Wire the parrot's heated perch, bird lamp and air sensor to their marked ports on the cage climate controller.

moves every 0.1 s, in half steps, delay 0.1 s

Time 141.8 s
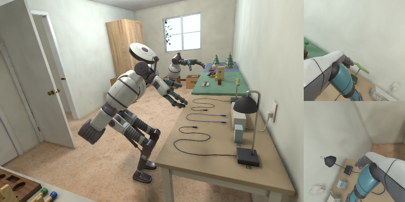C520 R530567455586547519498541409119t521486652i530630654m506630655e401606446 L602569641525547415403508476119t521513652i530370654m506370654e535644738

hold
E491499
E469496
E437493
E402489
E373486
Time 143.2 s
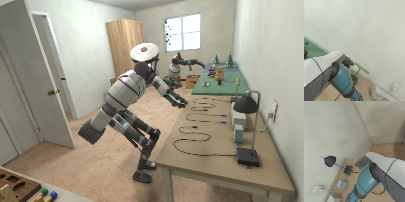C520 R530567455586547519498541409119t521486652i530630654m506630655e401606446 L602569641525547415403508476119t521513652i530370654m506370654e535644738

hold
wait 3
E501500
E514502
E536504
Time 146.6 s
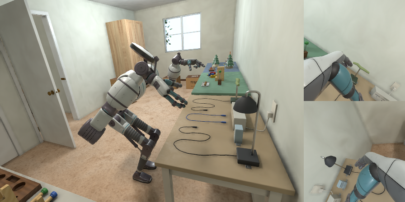C520 R530567455586547519498541409119t521486652i530630654m506630655e401606446 L602569641525547415403508476085t521514652i522371653m508445599e535644738

Lm501501494
hold
R500498500 L500496500
R498486500e506496499 L498486500e491478513
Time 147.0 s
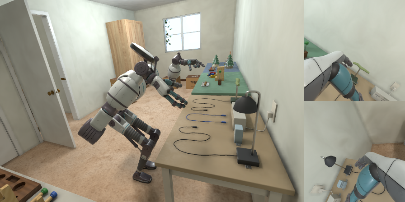C520 R530567455586547519498541409119t521486652i530630654m506630655e401606446 L602569641525547415403508476085t521514652i522371653m509446593e535644738

R498468500e510484499 L498470500e484454523
R498452502e512468497 L498454502e482436524
R500444502e510456497 L498444502e488428525
R500442500e510452495 L500440500e492426523
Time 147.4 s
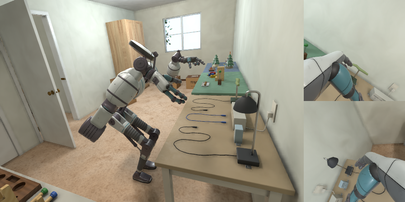C520 R530558455586547519498541409119t521486652i530630654m506630655e404600445 L602560641525547415403508476085t521514652i522371653m509446593e533631742

R500446500500500500500e506454497 L500446500e492434517
R500450500e504456498 L500450500e491442513
R502454500e502456498 L500454500e491446511
R502454500e504458498 L500454500e491444511
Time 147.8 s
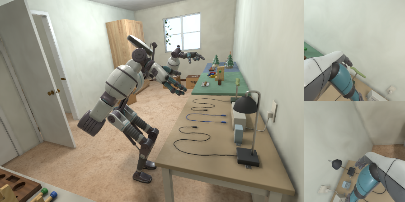C520 R530549455586547519498541409119t521486652i530630654m506630655e405593445 L602551641525547415403508476085t521514652i522371653m509446593e532621745

R502462500e504464500 L502462500e487452509
R502476498e504478502 L502476500e483466507
Re504494502 L502494498e488484505
hold
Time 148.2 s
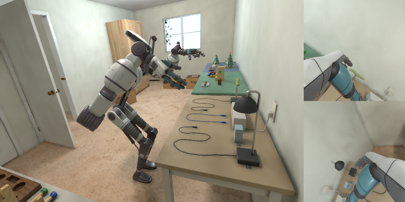C520 R530542455586547519498541409119t521486652i530630654m506630655e406585445 L602544641525547415403508476085t521514652i522371653m509446593e529610747

hold
R500498500
hold
hold
hold
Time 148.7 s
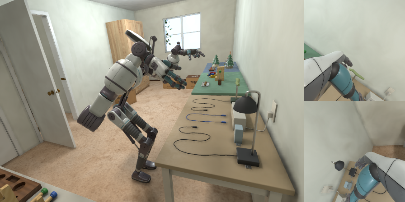C520 R530542455586547519498541409119t521486652i530630654m506630655e406586445 L602545641525547415403508476085t521514652i522371653m509446593e529610747

B499497498
B497493496
B496489494
B494486492
B493482490
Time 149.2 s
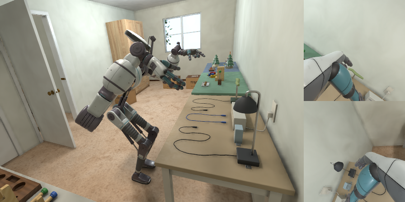C520 R528542453586547518497541409119t521486652i530630654m506630655e403586443 L601545638524547415403508477085t521514652i522371653m509446593e529610744

B491478488
B490475486
B489472484
B488469482
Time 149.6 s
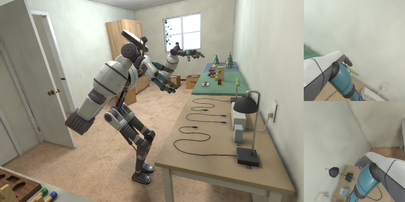C520 R514542441587547515493541409119t521486652i530630654m506630655e387586436 L595545623521547414402508481085t521514652i522371653m509446593e526610731

B487466481
B486465480
B485463479
B484461478
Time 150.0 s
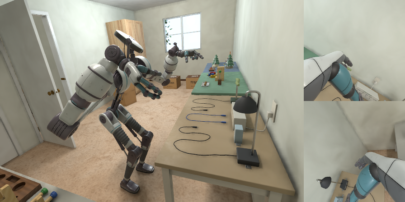C520 R495543426588547510488541410119t521486652i530630654m506630655e367586428 L585545603516547413401508486085t521514652i522371653m509446593e523610714

B484460477
B483460477
B483460476
B483459477
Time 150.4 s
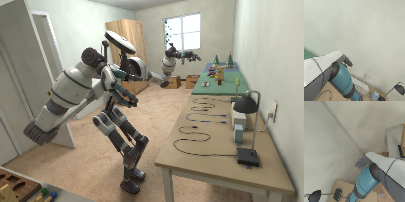C520 R473542412588547505483541410119t521486652i530630654m506630655e349586421 L574544583511547412401508492085t521514652i522371653m509446593e519610700

B484460477
B484461478
B485462478
B486463479
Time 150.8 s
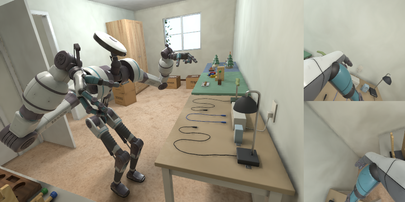C520 R448542397588547499477541412119t521486652i530630654m506630655e325586415 L560544561505547412400508498085t521514652i522371653m509446593e513610682

B486466480
B487468482
B488471484
B490474485
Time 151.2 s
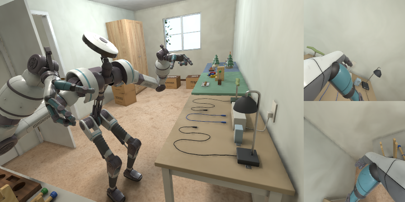C520 R425543385588547494472541413119t521486652i530630654m506630655e303586410 L546544543500547412400508504085t521514652i522371653m509446593e506610666

B491477487
B492480489
B494484491
B495488493
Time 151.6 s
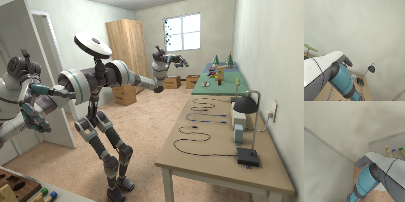C520 R408543377588547491469541414119t521486652i530630654m506630655e286586407 L536544530497547412401508508085t521514652i522371653m509446593e500610654

B497492495
B498495497
hold
hold
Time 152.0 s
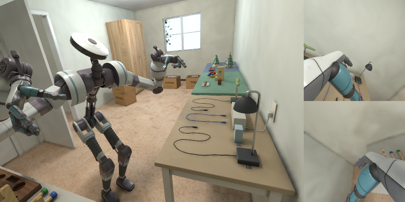C520 R403542375588547490468541415119t521486652i530630654m506630655e283586407 L533544526496547412401508509085t521514652i522371653m509446593e499610651

hold
hold
hold
hold
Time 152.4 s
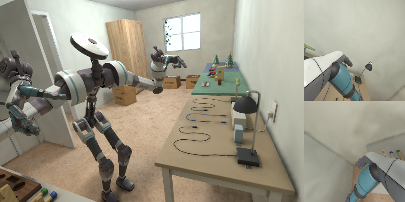C520 R403542375588547490468541415119t521486652i530630654m506630655e283586407 L533544526496547412401508509085t521514652i522371653m509446593e499610651

hold
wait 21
L524502506498492499500t500499500i500507502
L551506514493484496500t500496501i500512502
L579512525490476494500t500493501i500514501
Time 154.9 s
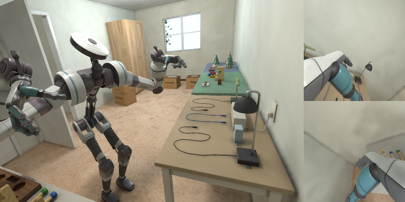C520 R403542375588547490468541415119t521486652i530630654m506630655e283586407 L536545527499546411401509506082t522513652i522375654m509446593e498612651

L595516532492470492500t500491501i500512500
L602522536494466491500t500489501i500510500
L601530538498464492500t500489500i500510500
L599538541502464493500t500489500i500510494
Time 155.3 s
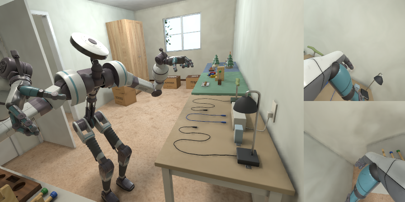C520 R403542375588547490468541415119t521486652i530630654m506630655e283586407 L556548533519541411402514485062t522501653i522391654m509446593e494619648

L597542541506464492500t500489500i501510488
L593552540511464493500t500491498i502509484
L588558539515462492500t500490491i502509487e492508500
L582566537518462491500t502489485i502509493e494506501
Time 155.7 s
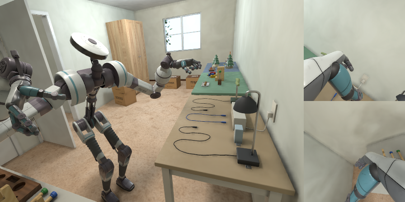C520 R403542375588547490468541415119t521486652i530630654m506630655e283586407 L577557542542544421409520463041t522488652i524406640m509446593e492622648

L577572536522462490500t502490482i502510497
L572580531525462492500t501492488i501506499
L569586526527462491500t500492494i500505500
L563596519529462491500t500491498i500503500e502518477
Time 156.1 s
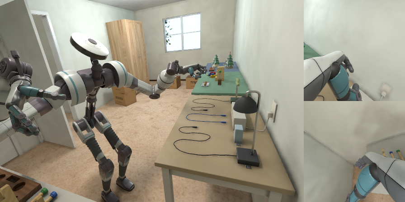C520 R403542375588547490468541415119t521486652i530630654m506630655e283586407 L591571549560551439421530447024t524476635i526416635m509446593e492624647

L555602513527460493500t500492500i500502500e506524466
L546608503522460498500t500497500e509534448
L537612493517460502500t500499500e510546427
L530614480507460511500t500502500e511554404
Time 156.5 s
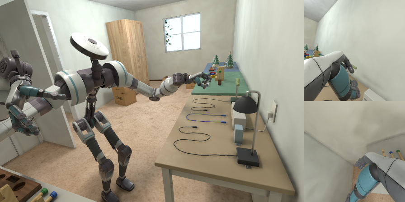C520 R403542375588547489468541415119t521486652i530630654m506630655e283586407 L603591553575557466438544435014t524467633i526418635m509446593e492629640

L521610468495460520500t501499499i501503499m500500499e514556383
L510596458481464530500t500499500i500500501e515552372
L500582452472470536500i500501500e513544373
L494560454470478537500t500499500i500499500
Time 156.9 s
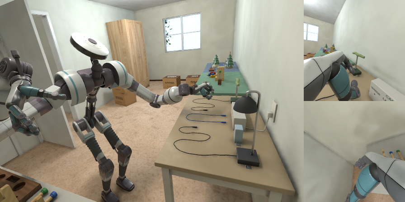C520 R404543375587547489468541415119t521486652i530630654m506630655e283585407 L608616547572568485453531418013t524466633i526419635m509446592e495642613

L493542456473486534500t500499500i500499500m500500501
L493528465478490528500
L493520473485494520500
L495514481491496515500
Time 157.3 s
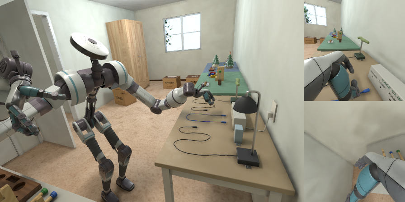C520 R403542375588547489468541415119t521486652i530630654m506630655e283586407 L606624539558579478457506410013t524465633i526418635m509446593e496645597

L497508488494498510500
L499504494497498505500
hold
hold
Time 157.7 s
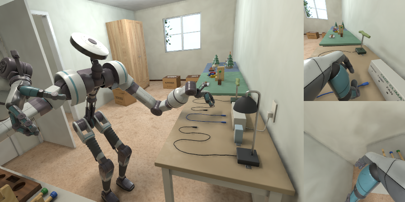C520 R403542375588547490468541415119t521486652i530630654m506630655e283586407 L605626536554581476458500409013t524465633i526418635m509446593e496645594

hold
L510510498502500508500
L523522494506500517500
L536534489511498526500e537468468
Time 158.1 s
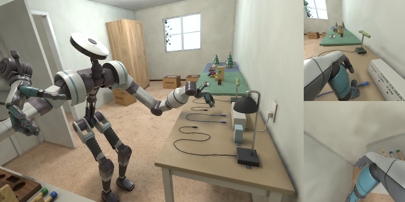C520 R403542375588547490468541415119t521486652i530630654m506630655e283586407 L606628536551583477458500409013t524465633i526418635m509446593e498644592

L544542487514498531500e545460460
L548546486515498533500e548456453
L548550486515498533500
L546550486514498531500
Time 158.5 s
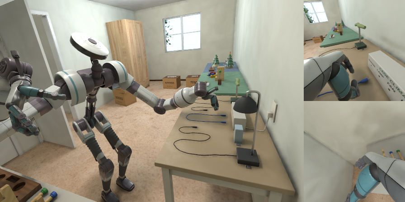C520 R404542375588547489468541415119t521486652i530630654m506630655e283586407 L613636534534593485460500409013t524465633i526418635m509446593e505637585

L541550490511500526500
L527548493506500517500
L514544497
L505532497
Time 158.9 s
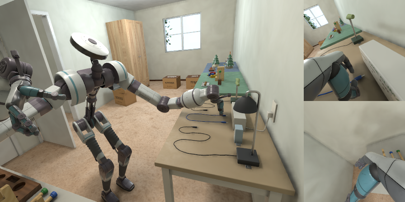C520 R404542375588547489468541415119t521486652i530630654m506630655e283586407 L620646532516598493460500408013t524465633i526418635m509446593e512630575

L502520500
L500512500
L500512500500500500500
L500512500
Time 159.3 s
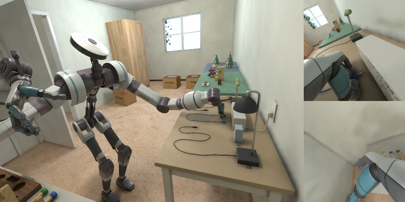C520 R403542375588547490468541415119t521486652i530630654m506630655e283586407 L621651532516598493460500408012t524465633i526419635m509446593e511631574

L500514500
Lt500500501
Li499500501
hold
Lt500501502
Lt500500501i500501501
L502510501t500496501i501504501
L504508499
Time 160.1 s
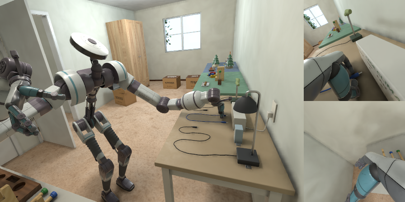C520 R403542375588547490468541415119t521486652i530630654m506630655e283586407 L621651532516598493460500408011t524464633i526420635m509446593e511631574

Li501504501
L504508499i500505500
Lt500499500
Lt500498500i500505500
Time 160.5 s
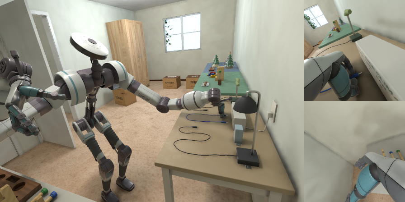C520 R403542375588547490468541415119t521486652i530630654m506630655e283586407 L621651532516598493460500408004t524460632i527426635m509446593e511631574

Lt500497501i500504501
L500506500t500497501i500504501
Lt500502501i500499501
Lt500494497i501506496m500500498
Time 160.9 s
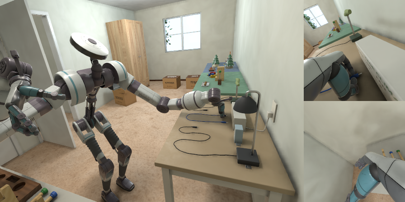C520 R403542375588547490468541415119t521486652i530630654m506630655e283586407 L621651532516598493460500408000t524458633i527429636m509446593e511631574

Lt502486493i503513492m500501496
Lt503480490i504518489
Lt503482491m500500496
Lt503481491i503518490m500500496
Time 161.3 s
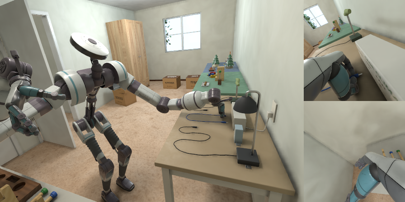C520 R403542375588547490468541415119t521486652i530630654m506630655e283586407 L621651531516599493460500408000t524456631i528431633m509447590e511631574

Lm500500496
Lm500500496
Lm500500496
hold
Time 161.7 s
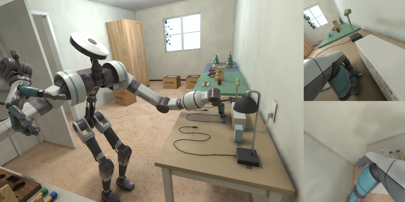C520 R403542375588547490468541415119t521486652i530630654m506630655e283586407 L621651531516599493460500408000t524456632i528432634m509446584e511631574

L500498502m500500496
L500490502
L495472503t503482491i503516490m500499498
L486458510t502486494i502513493m500499498e506494515
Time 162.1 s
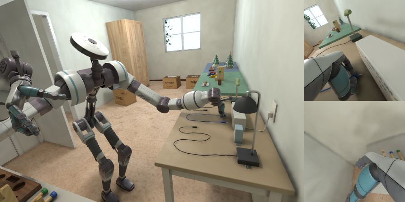C520 R404542375588547490468541415119t521486652i530630654m506630655e283586407 L621649532516599493460500408000t524456632i528432634m509446580e511630574

L467456531500496500500t502490496i501509495m500499498e499504535
L453464551500494500500t502491496i501508496m500499498e480526526
L450478562500492502500t503488494i502510494m500498499e452554483
L455492559500492502500t503486493i503512493m500499500e441560453
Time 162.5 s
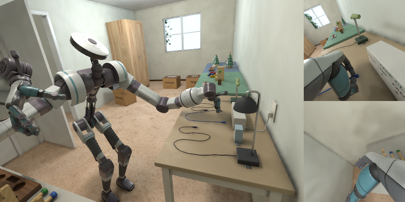C520 R403542375588547490468541415119t521486652i530630654m506630655e283586407 L614642539517598493463500407000t524457632i527432635m509445578e510632579

L464504544503494503500t503484492i503514492e451546463
L474508529t503482491i502516490e472528487
L484508519t504481490i501518489e485514500
L492506510e492508500
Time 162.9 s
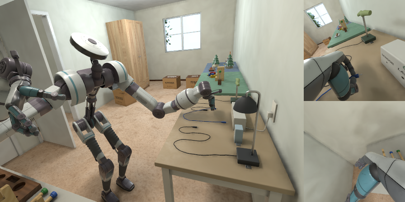C520 R403543375588547490468541415119t521486652i530630654m506630655e283586407 L608642547515599494465499406000t523456632i529432635m509444578e500642573

L497500505t504484492i502515491e494504493
Lt503488494i501511494m500499499e495506487
Lt503492496i501507496
L500500500
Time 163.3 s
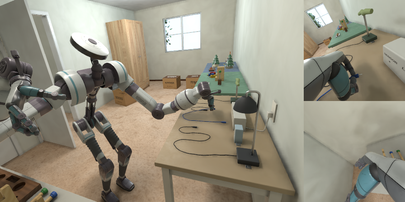C520 R403542375588547490468541415119t521486652i530630654m506630655e283586407 L607642548515599494466500406000t523456632i527432635m509444577e499643572

Lm500501501
hold
L504500499
L517498494500498500500e501492473
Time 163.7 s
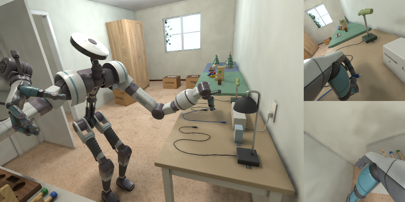C520 R403542375588547490468541415119t521486652i530630654m506630655e283586407 L607642548515599494466500406000t524457632i528431635m509444578e499644572

L534498487e507484447
L554500478500498500500t503490496i501508496e514472424
L565500473500498500500t503488494i501510494e525460430
L565498471500498498500t503486493i502512493
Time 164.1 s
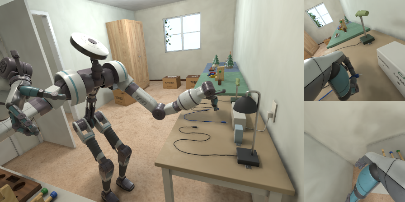C520 R403542375588547489468541415119t521486652i530630654m506630655e283586407 L615642545515599494467499406000t524456632i528431635m509444578e500640563

L556500475t504484492i503514492
L543500483t503482491i503516491
L532498488t504480489i504518489
L521500493
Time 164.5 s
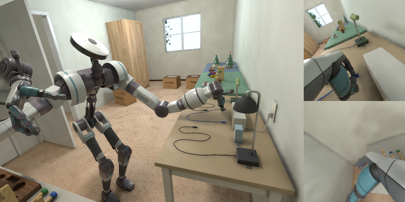C520 R404542375588547489468541415119t521486652i530630654m506630655e283586407 L625642541515599494468499405000t524456632i527432635m509444578e507631555

L513500495t504482491i504516490
Lt503486493i503513493m500499499
Lt503490495i502509495m500499498
Lt502492496i500507496m500500499
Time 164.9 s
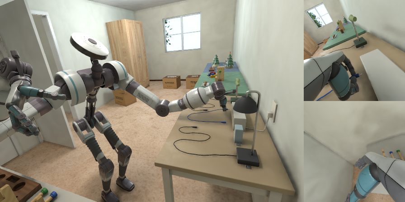C520 R403542375588547490468541415119t521486652i530630654m506630655e283586407 L628642540515599494468499405000t525456633i532432635m509443577e508629553

Li497507496m500500501
hold
L502500500
hold
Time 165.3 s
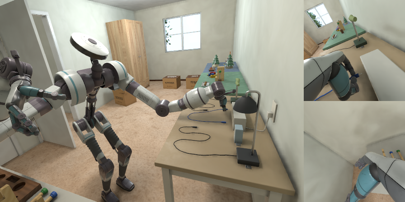C520 R403542375588547490468541415119t521486652i530630654m506630655e283586407 L628642540516599494468499405000t525456632i527431635m509443578e508629554

hold
L501500498
L505500497500500502500
L511500493501500504500
L513498493503500503500
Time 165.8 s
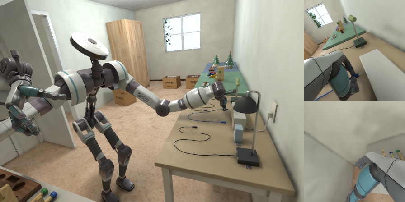C520 R403542375588547490468541415119t521486652i530630654m506630655e283586407 L628642539515599494468499405000t525456632i527431635m509443578e509628553

L513500493
L511500495
L509498496
L509498496
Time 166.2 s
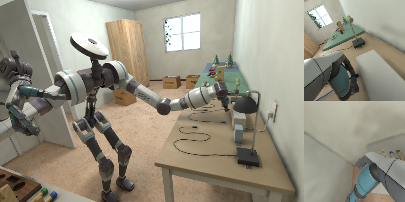C520 R404542375588547490468541415119t521486652i530630654m506630655e283586407 L631642538514599496468500405000t525456632i527431635m509443578e511624551

L507502496
L505500497
L505500497t503489495i502509495m500501501
Lt503487494i503511494
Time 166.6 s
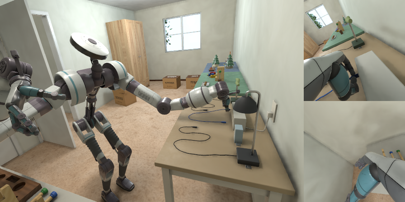C520 R403542375588547490468541415119t521486652i530630654m506630655e283586407 L632642537514599496468500405000t525456632i527431635m509443578e512623551

L504502499t503485493i503513492
Lt503484491i502516490
Lt503482490i501518488
Lt503481489i500519487
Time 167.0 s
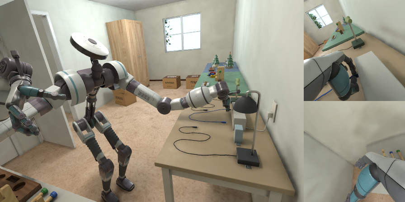C520 R404542375588547490468541415119t521486652i530630654m506630655e283586407 L632642537514599495468500405000t525456632i531431635m509444579e512623551

Lt504483491i502516490m500500499
hold
Lt503487493i503512493m500499498
L504502499t503491496i502508496
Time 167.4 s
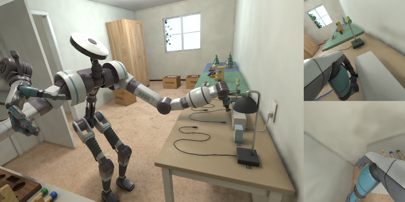C520 R403542375588547490468541415119t521486652i530630654m506630655e283586407 L633642537514599495467500405000t525456632i527431635m509444578e512623551

L507500496t502489494i501511494
L510500491500496500500t503487493i500513492m500500501
L512500491500492500500t504484492i502514491
L514502490500492502500t504482491i503516490
